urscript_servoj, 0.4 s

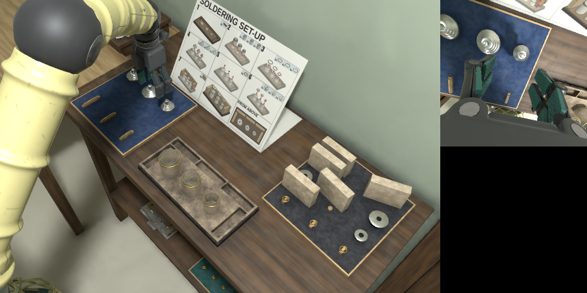R joints 137 2 27 89 -24 -54 44, 794 -8 125, 0 0 -100, -18 -98 0, 71. Torso joints 505. Camera 199 -687 977, 49 36 -79, 60 -80 0
servoj([2.3930, 0.0321, 0.4675, 1.5610, -0.4202, -0.9431, 0.7694])
rq_move(93)
set_torso([0.505])

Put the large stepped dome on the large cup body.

servoj([2.2927, -0.0532, 0.4948, 1.4159, -0.4090, -0.9642, 0.7956])
set_torso([0.504])
